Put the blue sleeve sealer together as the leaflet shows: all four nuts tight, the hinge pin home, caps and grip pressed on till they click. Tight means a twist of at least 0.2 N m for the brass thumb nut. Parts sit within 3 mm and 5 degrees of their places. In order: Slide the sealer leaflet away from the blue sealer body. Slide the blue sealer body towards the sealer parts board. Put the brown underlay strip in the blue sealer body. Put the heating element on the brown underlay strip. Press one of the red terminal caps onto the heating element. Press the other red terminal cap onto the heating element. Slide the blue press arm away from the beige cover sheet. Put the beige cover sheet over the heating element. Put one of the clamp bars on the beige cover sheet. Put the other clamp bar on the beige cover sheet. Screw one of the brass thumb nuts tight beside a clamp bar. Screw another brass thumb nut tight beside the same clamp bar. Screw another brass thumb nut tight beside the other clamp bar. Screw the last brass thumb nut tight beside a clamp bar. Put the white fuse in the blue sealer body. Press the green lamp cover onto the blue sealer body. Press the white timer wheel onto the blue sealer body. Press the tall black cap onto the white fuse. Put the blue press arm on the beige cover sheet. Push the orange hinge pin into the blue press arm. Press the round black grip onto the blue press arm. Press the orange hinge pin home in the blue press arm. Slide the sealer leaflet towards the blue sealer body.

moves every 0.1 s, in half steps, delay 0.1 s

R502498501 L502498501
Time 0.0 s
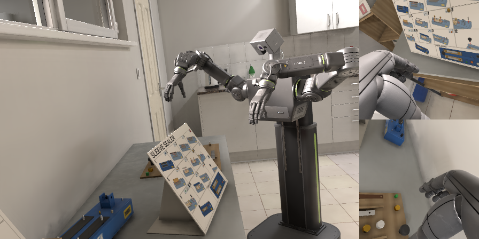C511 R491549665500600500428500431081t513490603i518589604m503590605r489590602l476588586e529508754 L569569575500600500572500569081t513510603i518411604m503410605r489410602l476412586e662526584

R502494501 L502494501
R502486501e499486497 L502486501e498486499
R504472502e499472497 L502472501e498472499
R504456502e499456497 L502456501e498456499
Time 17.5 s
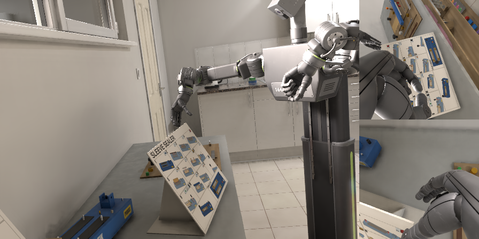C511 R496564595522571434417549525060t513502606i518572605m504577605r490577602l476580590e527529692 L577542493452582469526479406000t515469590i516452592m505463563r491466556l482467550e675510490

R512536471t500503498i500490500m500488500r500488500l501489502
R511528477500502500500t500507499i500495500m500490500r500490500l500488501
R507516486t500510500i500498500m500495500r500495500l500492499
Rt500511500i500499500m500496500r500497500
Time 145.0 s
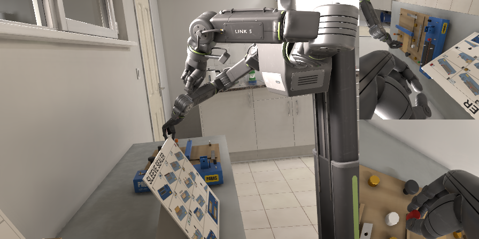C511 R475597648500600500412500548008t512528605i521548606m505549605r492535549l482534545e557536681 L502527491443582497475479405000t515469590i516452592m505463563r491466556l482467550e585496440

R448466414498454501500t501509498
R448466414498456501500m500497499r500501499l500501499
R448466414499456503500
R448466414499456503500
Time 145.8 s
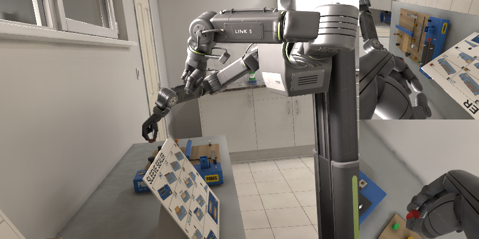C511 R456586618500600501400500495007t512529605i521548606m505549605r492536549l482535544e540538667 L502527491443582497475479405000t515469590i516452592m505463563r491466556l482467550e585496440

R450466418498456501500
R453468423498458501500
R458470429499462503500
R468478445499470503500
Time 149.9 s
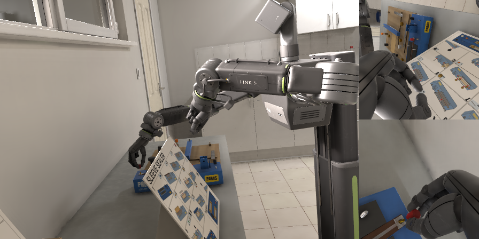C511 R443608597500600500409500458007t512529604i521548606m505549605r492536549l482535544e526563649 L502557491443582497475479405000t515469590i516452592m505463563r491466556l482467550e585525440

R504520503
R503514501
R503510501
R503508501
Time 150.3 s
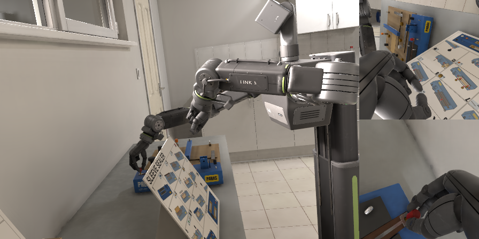C511 R444611597500600500409500458007t512529604i521548606m505549605r492536549l482535544e527564649 L502557491443582497475479405000t515469590i516452592m505463563r491466556l482467550e585525440

R503506501
R503506501
R502506504
R502506504
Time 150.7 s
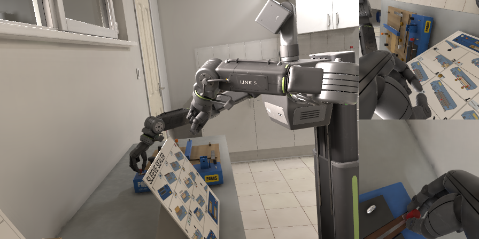C511 R444613596500600500409500458007t512529604i521548606m505549605r492536549l482535544e527565648 L502557491443582497475479405000t515469590i516452592m505463563r491466556l482467550e585525440

R501506502
R503506501
hold
hold
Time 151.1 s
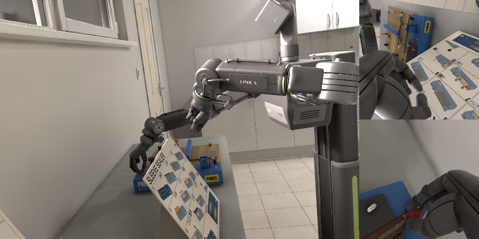C511 R444614597500600500409500457007t512529604i521548606m505549605r492536549l482535544e527566648 L503557491443582497475479405000t515469590i516452592m505463563r491466556l482467550e585525440

hold
hold
R501498502 L501498502
hold
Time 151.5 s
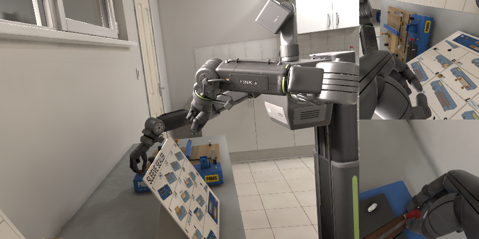C511 R444614597500600500409500458007t512529604i521548606m505549605r492536549l482535544e527566648 L503557491443582497475479405000t515469590i516452592m505463563r491466556l482467550e585525440

hold
R503500501t501507498m500497499
hold
R503502501t500503499i499497499m500498499
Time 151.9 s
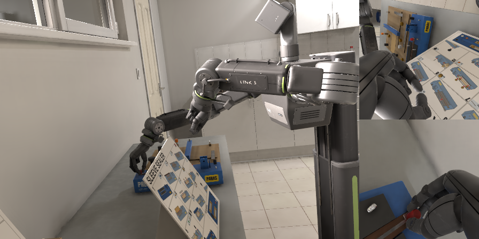C511 R444614597500600500409500458007t512529604i521548606m505550605r492536549l482535544e527566648 L502557491443582497475479405000t515469590i516452592m505463563r491466556l482467550e585525440

Rt500499500i500501500m500501500
R503504501
Rt500499500i500502500m500502500
Rt500498500i500502500m500503500
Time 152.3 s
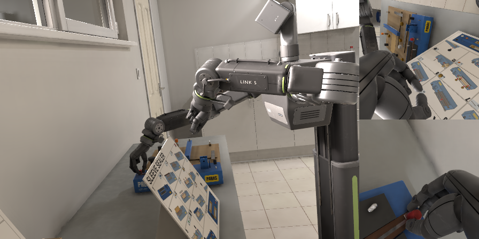C511 R444614596500600500409500458010t512528604i521549606m505551605r492536549l482535544e527566648 L502557491443582497475479405000t515469590i516452592m505463563r491466556l482467550e585525440

Rt500497500i500503500m500504500
Ri500503500m500503500
Ri499504500m500500501r500500502l500500501
hold
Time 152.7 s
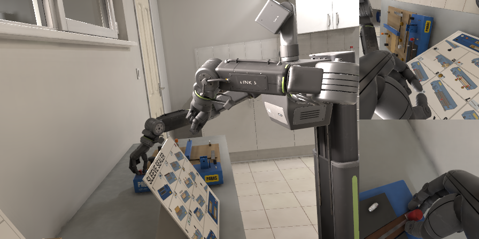C511 R444615596500600500409500458016t512525604i521552606m505554605r492536549l482535544e527566648 L502557491443582497475479405000t515469590i516452592m505463563r491466556l482467550e585525440

Rt501500500i499501499m500499500r500498503l501498503
Rr500498503l500499503
R501496502r499500503
R503492501r499500503l500500501
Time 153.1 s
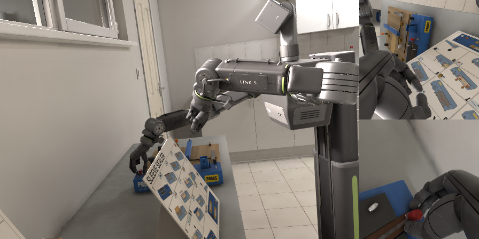C511 R444615596500600500409500458016t513525604i520554605m505553605r492534552l482533547e527566648 L502557491443582497475479405000t515469590i516452592m505463563r491466556l482467550e585525440

R503486501r500500502l500500501
R503480501l500500501
R503476501r500500501l500500501
R503480501r500500501
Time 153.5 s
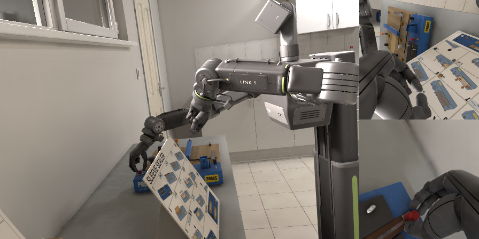C511 R444612597500600500409500458016t513525604i520554605m505553605r492534555l481533548e527565648 L502557491443582497475479405000t515469590i516452592m505463563r491466556l482467550e585525440

Rl501500501
hold
Ri500501500
Rt500505500i500496500m500496500l500499501
hold
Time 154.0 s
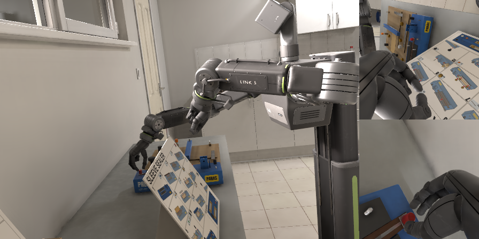C511 R444611596500600500409500458016t513525604i520554605m505553605r492534556l482533550e527564649 L502557491443582497475479405000t515469590i516452592m505463563r491466556l482467550e585525440

Rt500505500m500496500
Rt500505500i500496500m500496500
Rt500504500i500496500m500496500
Rt500504500i500496500m500501500
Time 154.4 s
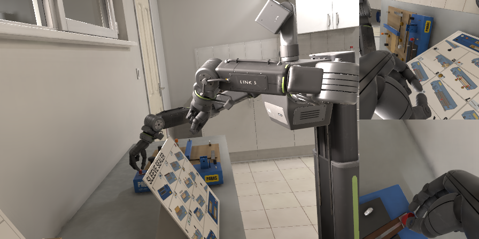C511 R444611596500600500409500458005t513531605i520549605m505549605r492534556l482532550e527564649 L502557491443582497475479405000t515469590i516452592m505463563r491466556l482467550e585525440

Rt500505500i500496500
Ri500496500m500502500
Rt500501500i500498500m500499500
Rt500506498i499497499m500495499r500500499l500501499
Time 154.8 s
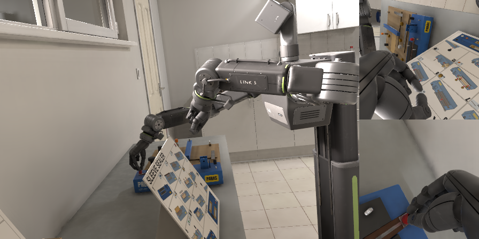C511 R444611596500600500409500457000t513536605i520544605m505550605r492534556l482532550e527564649 L502557491443582497475479405000t515469590i516452592m505463563r491466556l482467550e585525440

Rt501511496i498495498m500492498r500500497l501500498
Rt501512495m499492497
Rl501500498
Rr500500498l501500498
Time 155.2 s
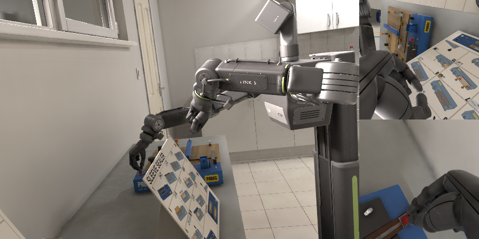C511 R444611596500600500409500458000t512535605i519544605m505549606r492534553l482533548e527564649 L502557491443582497475479405000t515469590i516452592m505463563r491466556l482467550e585525440

Rt502512495r500500498
Rt502513495i499494497r500500498l500500498
R501502502r500500498l500500498
R501508502m500491496r500500498
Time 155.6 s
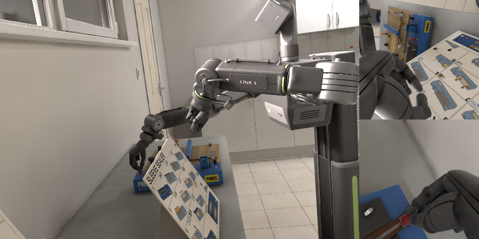C511 R444611596500600500409500458000t512536604i520544605m505549606r492534551l483533546e527564649 L502557491443582497475479405000t515469590i516452592m505463563r491466556l482467550e585525440

R503514501r500500498l500500498
R503518501r500501498l500501498
hold
hold
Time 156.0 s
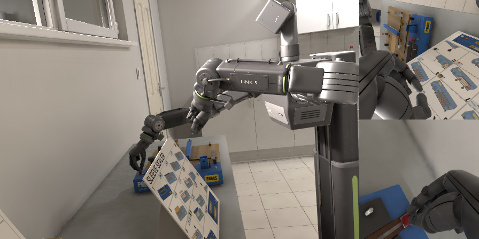C511 R444611596500600500409500458000t512535604i520544605m505549606r492534549l482533544e527565648 L503556491443582497475479405000t515469590i516452592m505463563r491466556l482467550e585525440

R502516504
Rr499501499l500501499
R502518504
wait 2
R504508503
R504500503
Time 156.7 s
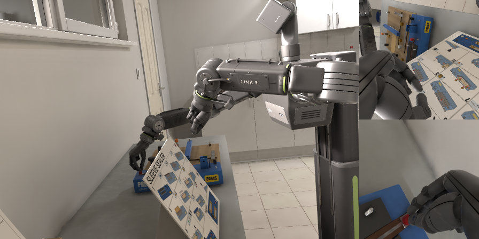C511 R444611596499600500409500458000t512535604i520544605m505549606r491535547l482535543e526565648 L503556491443582497475479405000t515469590i516452592m505463563r491466556l482467550e585525440

R502490504
R504478503
R504476503
hold
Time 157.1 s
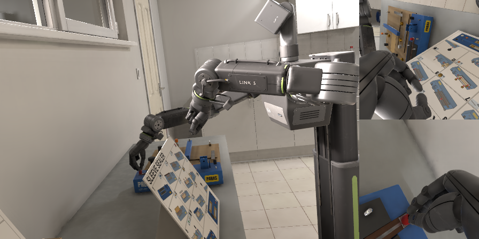C511 R443610596500600500409500458000t512539603i520543604m505545605r491535547l482535543e527565649 L502557491443582497475479405000t515469590i516452592m505463563r491466556l482467550e585525440

Rm500496498r500501499
hold
hold
hold
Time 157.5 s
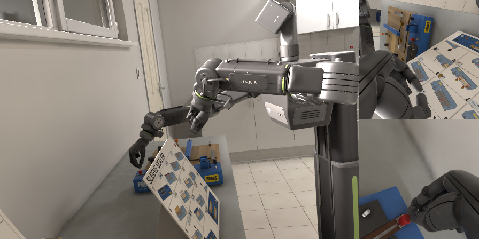C511 R444608597500600500409500458000t512539603i520543604m505545604r491536547l482535543e526564649 L502556491443582497475479405000t515469590i516452592m505463563r491466556l482467550e585525440

R506488508
R512480519500504500500
R526480543500508500500t501501498i500502500m500502499r500500501l500500501
R539490570500512500500t501486501i502513501m501513501r500498505l500499503
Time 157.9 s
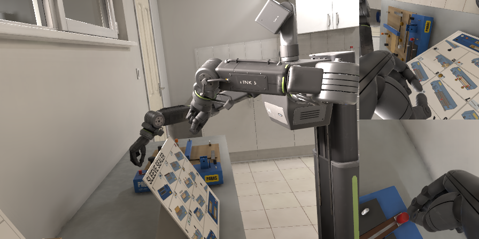C511 R445606598500600500409500459000t512539603i520543604m505545604r491536547l482535543e527563650 L502557491443582497475479405000t515469590i516452592m505463563r491466556l482467550e585525440

R552498595498514501500t501475502i501517501m501520501r500499505l501498506
R561500608498516501500t500476502i500518501m500518501r500498507l500499504
R564500615500516500500i499512500
R565500617499516498500l500500501
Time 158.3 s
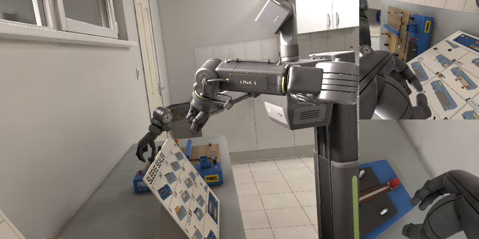C511 R453606614499600500406499467033t513517605i521561606m505564605r491534553l482533548e535563664 L502557491443582497475479405000t515469590i516452592m505463563r491466556l482467550e585525440

R565502617499518498500m500501500l500500501e574472581
R564500615499518498500i500501500
R565502617501518497500l501500501
R567500616499518498500l501500501
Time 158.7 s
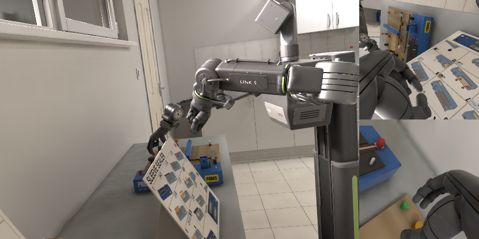C511 R464606634499600500403499477039t512513605i520565605m505566605r491533555l481533548e548559679 L502557491443582497475479405000t515469590i516452592m505463563r491466556l482467550e585525440

R565500617499518498500
R567500616499518498500l500500501
R564500615502518499500
R564500615502518499500
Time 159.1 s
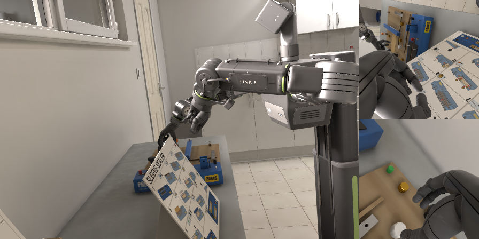C511 R475606654500600499401500487040t512513605i520565605m505566605r491533555l482533549e563552689 L502556491443582497475479405000t515469590i516452592m505463563r491466556l482467550e585525440

R564500615500516500500
R566500614499516498500
R566498614499518498500
R565498613500518500500
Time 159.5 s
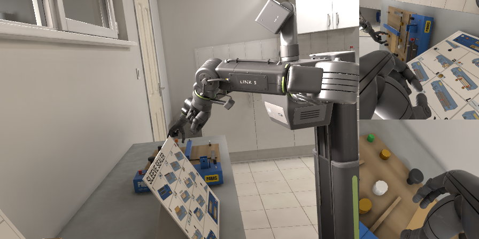C511 R486606674500600500400500497040t512513605i520565605m505566605r491533555l482533550e576541695 L502556491443582497475479405000t515469590i516452592m505463563r491466556l482467550e585525440

R559502605500516500500
R553508592500514500500
R535520561500510500500
R520530535
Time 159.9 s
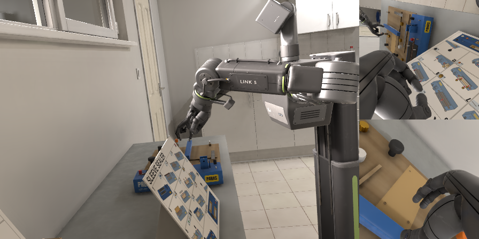C511 R495607692499600499400499507040t512513605i520565605m505566605r491533555l482533550e585531696 L502556491443582497475479405000t515469590i516452592m505463563r491466556l482467550e585525440

R507526510
hold
hold
hold
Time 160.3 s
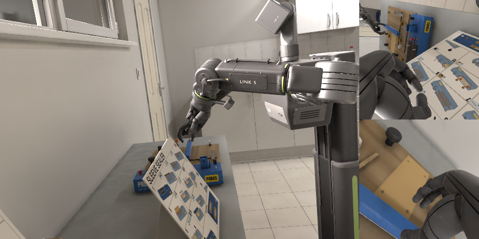C511 R497611694499600499400499508040t512513605i520565605m505566605r491533555l482533550e585531696 L502557491443582497475479405000t515469590i516452592m505463563r491466556l482467550e585525440

hold
hold
hold
R501498497
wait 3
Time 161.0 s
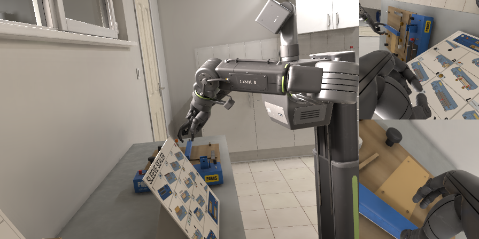C511 R497611694499600499400499508040t512513605i520565605m505566605r491533555l482533550e585531696 L502556491443582497475479405000t515469590i516452592m505463563r491466556l482467550e585525440

R501512497502500499500
R501528497
R501546497
R501556497t500503500i500497500m500497500
R501550497t500505500i500495500m500495500
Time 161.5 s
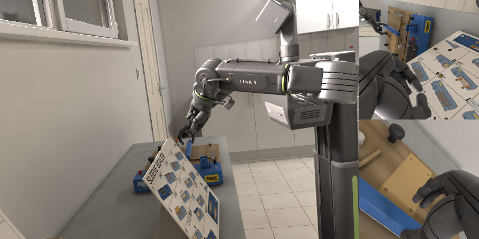C511 R497615694500600500400500508040t512513605i520565605m505566605r491533555l482533550e584533696 L502556491443582497475479405000t515469590i516452592m505463563r491466556l482467550e585525440

R503540496t500505500i500495500
R502520499t500505500i500495500m500495500
Rt500505500i500495500m500495500
Rt500505500i500495500m500495500
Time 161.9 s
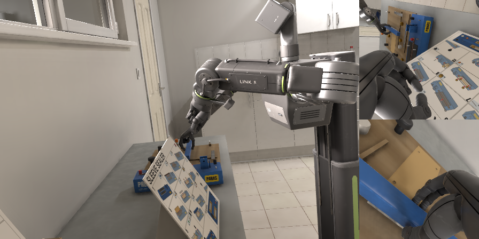C511 R497623693500600500400500508030t513518605i520560605m505560605r491533555l482533550e582537696 L502556491443582497475479405000t515469590i516452592m505463563r491466556l482467550e585525440

Rt500505500i500495500m500495500
Rt500500499m500495500
Rt501507498i499497499m500498499
Rt502518495i499492498m500494497r500501498l501500498
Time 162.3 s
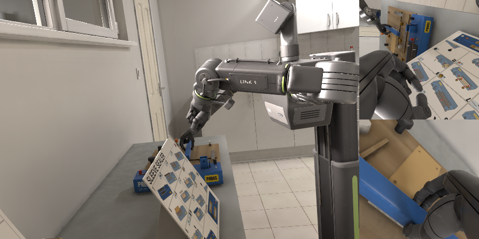C511 R496623693500600500400500508023t512520605i520556606m505556606r491533555l482533550e582537696 L502556491443582497475479405000t515469590i516452592m505463563r491466556l482467550e585525440

Rt503527491i498488496m500490495r500500497
Rt503528490i498487496m499488495
Ri498486495m499487495r500500498l500500498
R505490502r500500498
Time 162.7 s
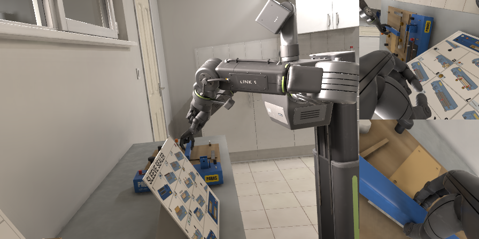C511 R497623693500600500400500508021t513522604i520556606m505556605r492534553l482533548e582537696 L502556491443582497475479405000t515469590i516452592m505463563r491466556l482467550e585525440

R510482506r500500498l500500498
R521482519r500500498l501501498
R532486529
R543490537r500500498l500501498
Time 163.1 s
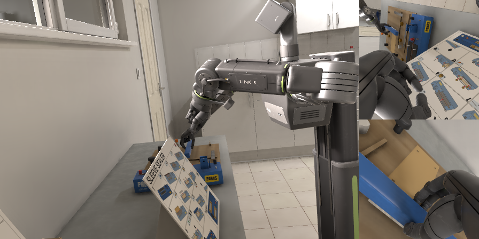C511 R498621694500600500400500508020t513522604i520555605m505555605r492533551l482533546e583535696 L502557491443582497475479405000t515469590i516452592m505463563r491466556l482467550e585525440

R547494539
R547496539
R544498538r500501499l500501499
R538502530
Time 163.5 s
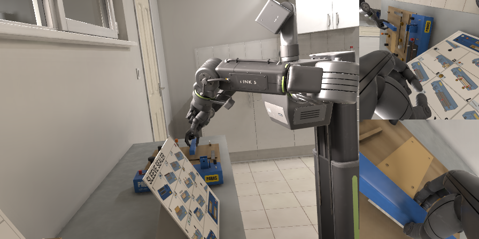C511 R505621701500600500400500508020t513522604i520555605m505555605r492533549l482534544e586530696 L502556491443582497475479405000t515469590i516452592m505463563r491466556l482467550e585525440

R527506522
R515508513
R507508505t502527490r500501499
hold
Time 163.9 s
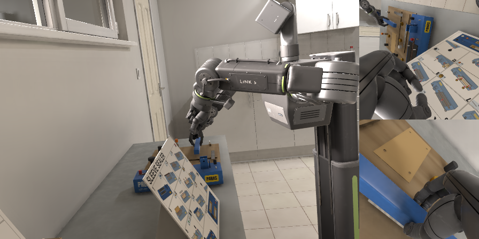C511 R510622706500600500400500508020t513522604i520555605m505555605r492534548l482535543e587528696 L502556491443582497475479405000t515469590i516452592m505463563r491466556l482467550e585525440

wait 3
R502500499t502521493i499490497m500490496r500501499
Rt500507498i500496499m500497499r500501500
Rt500499500i500501500m500501500r500499500
Rt500499500i500501500r500499500
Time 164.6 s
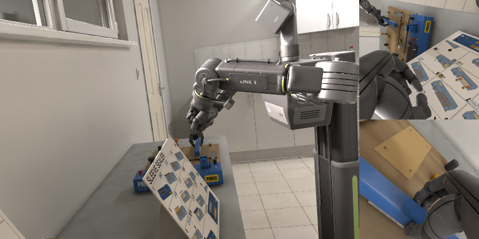C511 R510623706500600500400500508022t512521604i520556605m505556605r492536547l482535543e587529696 L502556491443582497475479405000t515469590i516452592m505463563r491466556l482467550e585525440

Rt500499500i500502500m500502500
Rt500498500i500502500m500502500
Rt500495500i500506500m500506500r500500501l500499501
Rt500492500i500508500m500508500r500499503l500500502
Rt500494500r499501504l500499503
Rr500499505
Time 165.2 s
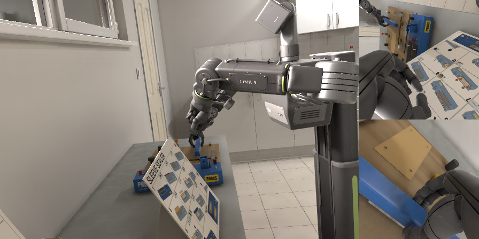C511 R510623706500600500400500508034t512516605i520562606m505562605r492535548l482535544e587529696 L502556491443582497475479405000t515469590i516452592m505463563r491466556l482467550e585525440

Rl501498504
Rr500499504
Rt501500500r500500502
Rr500500502l500500502
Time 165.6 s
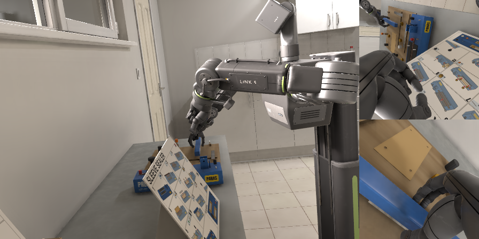C511 R510623706500600500400500508041t512512605i520566605m505566605r492534553l482533548e587529696 L502556491443582497475479405000t515469590i516452592m505463563r491466556l482467550e585525440

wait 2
R502494499
R502488499
R502480499
R502472499
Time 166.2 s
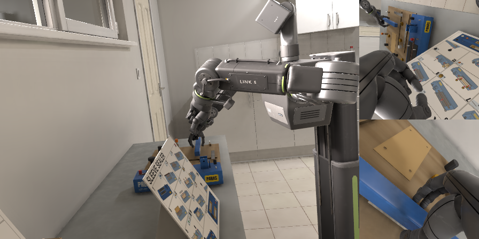C511 R510623706500600500400500508041t513512605i520566605m505566605r492534555l482533550e587529696 L502556491443582497475479405000t515469590i516452592m505463563r491466556l482467550e585525440

R502466499e515486499
R502474499e515490499
hold
hold
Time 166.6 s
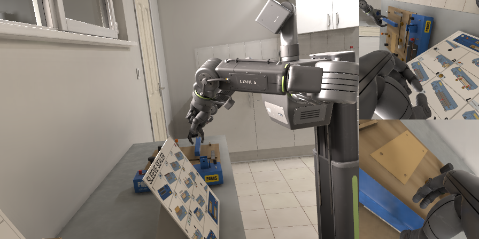C511 R510618706500600500400500508041t513512605i520566605m505566605r492534555l482533550e589526696 L502556491443582497475479405000t515469590i516452592m505463563r491466556l482467550e585525440

hold
hold
Rt500498500i499504500m500496498
Rt499491501i497511501m499483489
Rt500483500i496518500m499476476
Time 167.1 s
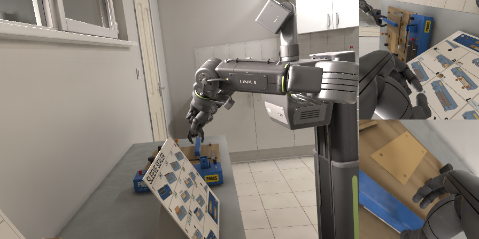C511 R510618706500600500400500508041t513512605i520566605m505565605r492534555l482533550e590526696 L502556491443582497475479405000t515469590i516452592m505463563r491466556l482467550e585525440

R502498499t500480498i495519498m500476465
Rt500485498i495513497m501487469
Ri498506498m500495484
Ri498502499m501498494
